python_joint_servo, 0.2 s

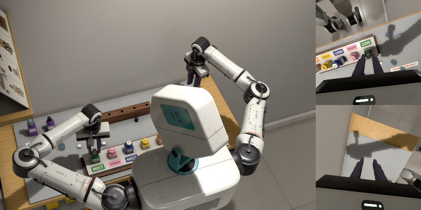R joints 87 39 -77 70 -96 100 111, 569 -289 159, 0 0 -100, -99 -16 0, 36. L joints 105 53 -107 117 -85 81 -127, 401 220 121, 0 0 -100, 17 98 0, 25. Torso joints 353. Base. Camera -544 404 1728, 54 -26 -80, -35 -94 7
right.servo_j([1.520, 0.682, -1.345, 1.226, -1.677, 1.738, 1.943])
right.gripper.move(0.036)
left.servo_j([1.825, 0.919, -1.866, 2.049, -1.477, 1.418, -2.215])
left.gripper.move(0.025)
torso.move(0.353)
base.move(0.000, 0.000, 0.000)

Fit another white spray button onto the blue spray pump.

right.servo_j([1.520, 0.683, -1.345, 1.227, -1.677, 1.738, 1.943])
left.servo_j([1.845, 0.920, -1.848, 2.046, -1.450, 1.444, -2.220])
